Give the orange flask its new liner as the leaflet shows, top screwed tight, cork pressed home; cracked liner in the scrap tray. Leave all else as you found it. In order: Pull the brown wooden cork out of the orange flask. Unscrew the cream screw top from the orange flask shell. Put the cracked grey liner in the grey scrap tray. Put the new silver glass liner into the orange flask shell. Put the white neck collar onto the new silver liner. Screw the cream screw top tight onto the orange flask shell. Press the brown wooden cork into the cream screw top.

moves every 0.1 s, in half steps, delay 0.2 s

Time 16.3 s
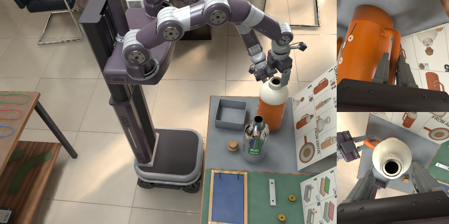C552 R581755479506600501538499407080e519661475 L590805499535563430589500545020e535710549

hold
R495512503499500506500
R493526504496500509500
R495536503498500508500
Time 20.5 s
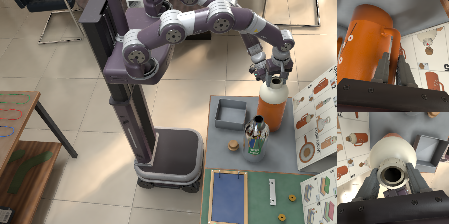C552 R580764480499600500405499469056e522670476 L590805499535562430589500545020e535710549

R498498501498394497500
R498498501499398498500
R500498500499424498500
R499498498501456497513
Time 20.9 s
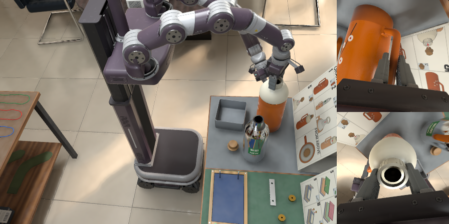C552 R580764480499600500455499410056e522670476 L590805499535562430589500545020e535710549

R497498499501480497500
hold
R498498501
R498498501500508500500
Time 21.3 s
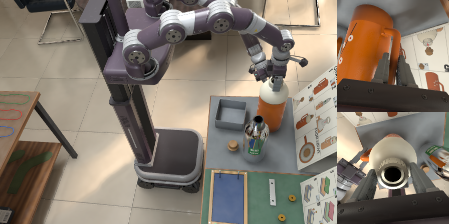C552 R580764480500600500484500401069e522669476 L590805499535563430589500545020e535710549

R497498499500544500500
R497498499500584500500
R497498499502602499500
R498498501502604499500
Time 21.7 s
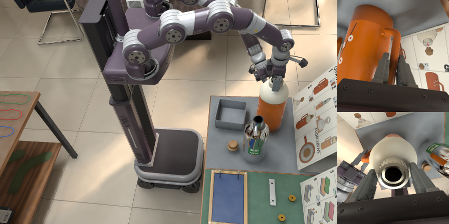C552 R580764480500600500463500407069e522669476 L590805499535563430589500545020e535710549

R497498499500606500500
R497498499500606500500
R498498501502604499500
R498498501502604499500
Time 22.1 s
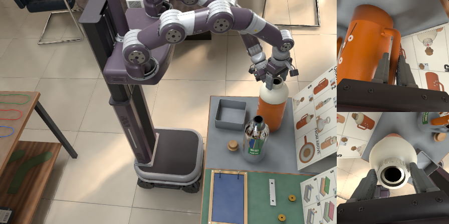C552 R580764480500600500408500462069e522669476 L590805499535562430589500545020e535710549

R497498499500606500500
R497498499500606500500
R497498499502604499500
R497498499502604499500
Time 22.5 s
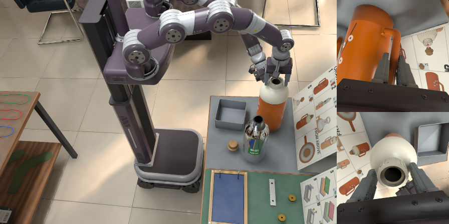C552 R581764480500600500408500539069e522669476 L590805499535562430589500545020e535710549

R496498500502606499500
R496498500502606499500
R497498499503604501500
R497498499501604502500
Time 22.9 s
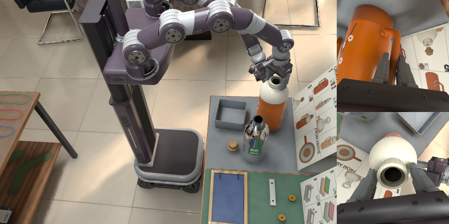C552 R581764480501600500472501596069e521669476 L590805499535562430589500545020e535710549

R498498501500606500500
R498498501502606499500
R497498499502604499500
R497498499502600499500e504498500 Le502504499
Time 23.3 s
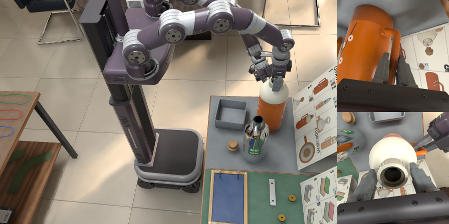C552 R581764480500600500549500587069e522670476 L590805499535562430589500545020e535710549

R496498500502576499500
R497498499500544500500
R497500499500520500500
R498498501
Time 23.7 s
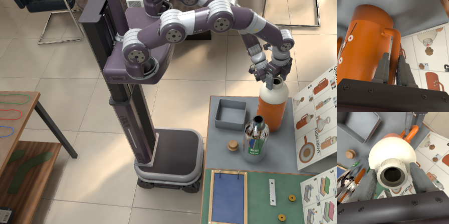C552 R580764480500600500587500550069e522669476 L590805499535562430589500545020e535710549

hold
R496498500500500500471
R497498499
hold
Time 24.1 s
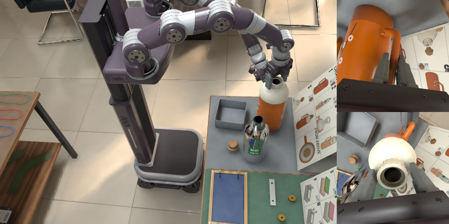C552 R580764480500600500589500545056e522669476 L590805499535562430589500545020e535710549

hold
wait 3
R498498501500456500500
R498498501500414500500
R497498499499398498500
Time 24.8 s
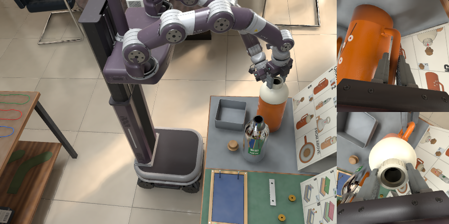C552 R581764480500600500587500549056e522669476 L590805499535562430589500545020e535710549

R497498499497398499500
R498496501497398499500
R498498501497398499500
R498498501497396499500
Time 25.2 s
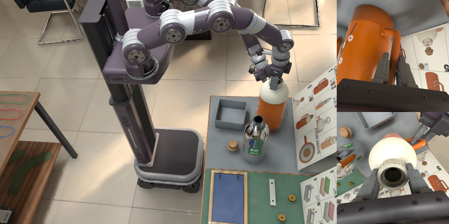C552 R580764480500600500530499595056e522669476 L590805499535562430589500545020e535710549

R497498499497396499500
R497498499497398499500
R497498499497398499500
R498498501496398498500
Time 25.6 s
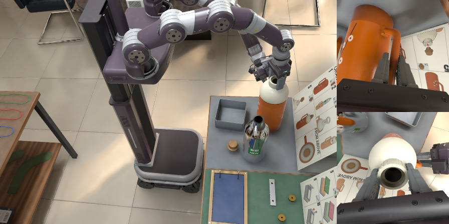C552 R580764480500600501454499589056e522669476 L590805499535562430589500545020e535710549

R498498501496398498500
R500498500496398498500
R500498500498398497500
R500498500498398497500
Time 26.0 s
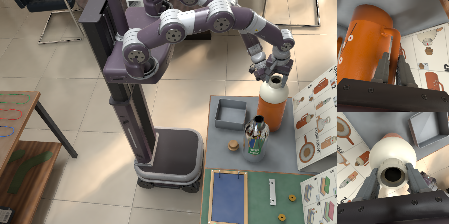C552 R580764480499600501405499532056e522669476 L590805499535562430589500545020e535710549

R500498500498398497500
R498498501499396498500
R498498501499396498500
R498498501499398498500
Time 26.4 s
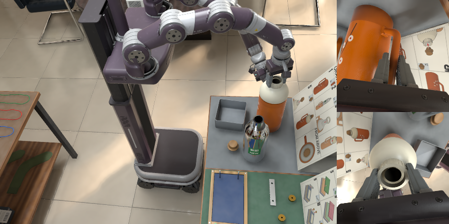C552 R580764479499600500410499457056e522669476 L590805499535563430589500545020e535710549

R498498501499402498500
R497498499499418498500
R497498499499438498500
R497496499500466500500
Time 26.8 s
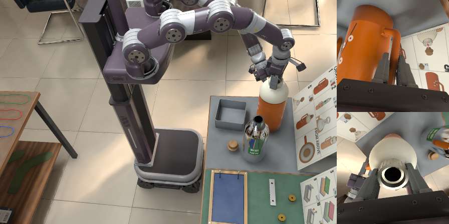C552 R581764480500600499463499407056e522669476 L590805499535563430589500545020e535710549

R497492499
hold
hold
hold
